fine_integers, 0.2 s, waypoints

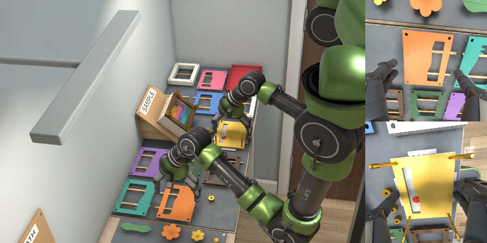R 376 -302 23, 0 -1 -100, -100 -1 0, 109, tips 0 -63 146, 12 63 147, -12 63 147. L 490 39 49, 0 0 -100, 100 1 0, 113, tips 0 66 146, 12 -65 147, -12 -65 147. Base. Camera 158 946 1128, 24 -74 -63, -97 -24 -8
37567,-30173,2270,22272,-22121,97,10897,0,-6309,14588,1151,6295,14692,-1151,6301,14668,49042,3883,4923,22102,22303,-13,11309,0,6569,14571,1152,-6450,14682,-1152,-6450,14682,0,0,0

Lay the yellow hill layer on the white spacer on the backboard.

37543,-30177,4298,22279,-22131,112,11051,0,-6333,14585,1151,6340,14688,-1152,6344,14664,49037,3869,4932,22104,22304,-14,11346,0,6556,14594,1152,-6485,14674,-1152,-6485,14674,0,7,0
